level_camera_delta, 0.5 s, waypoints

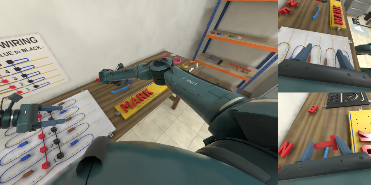R -89 418 541, 43 59 68, 85 0 -53, 66. L -372 386 231, 64 60 47, 59 0 -80, 77. Base. Head -20 46. Camera 506, 0 72 70, 100 0 0

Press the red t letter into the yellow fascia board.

R500501499500500500490 L500500500 B534414501
